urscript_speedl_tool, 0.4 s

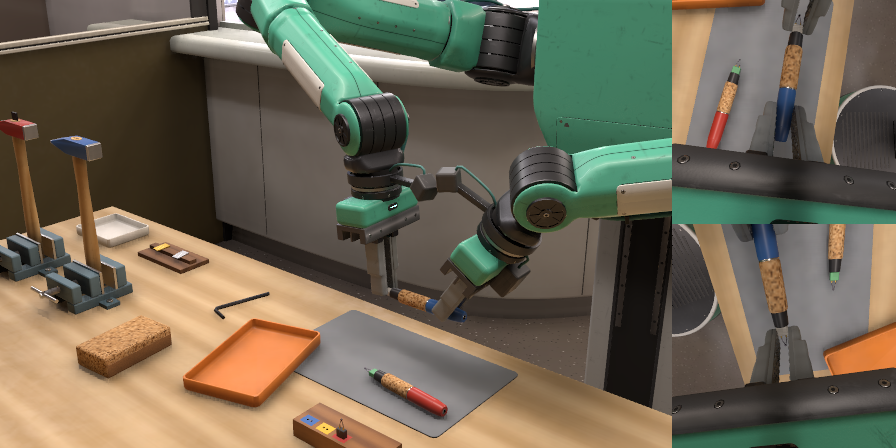R 52 456 978, 7 100 -6, -66 0 -75, 10. L 128 457 911, -41 83 37, 66 0 75, 16. Camera 553, -1 36 93, 100 2 0

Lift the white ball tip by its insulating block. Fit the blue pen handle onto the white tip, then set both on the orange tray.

speedl(in_tool([0.001, 0.000, 0.000, -0.02, 0.00, -0.01]), a=5) # right
rq_move(200) # right
speedl(in_tool([0.000, 0.000, 0.000, 0.00, 0.00, 0.00]), a=5) # left
rq_move(255) # left
